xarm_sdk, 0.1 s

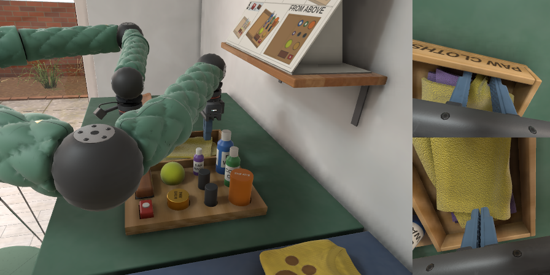R 810 -114 71, 0 0 -100, -1 100 0, 2. L 582 -99 33, 0 0 -100, 0 100 0, 28. Base. Camera 587 -893 460, 24 86 -44, 97 -25 4
right.set_servo_cartesian([809.9, -114.5, 70.6, 179.8, -0.2, -179.5])
right.set_gripper_position(15)
left.set_servo_cartesian([582.5, -99.0, 33.3, 180.0, 0.1, 179.8])
left.set_gripper_position(218)
base.move(0.0, 0.0, 0.0)

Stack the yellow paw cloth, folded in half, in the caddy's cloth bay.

right.set_servo_cartesian([809.9, -114.3, 70.7, 179.8, -0.1, -179.5])
right.set_gripper_position(46)
left.set_servo_cartesian([582.1, -99.6, 33.8, 179.9, 0.1, 179.8])
left.set_gripper_position(157)
base.move(0.0, 0.1, 0.0)
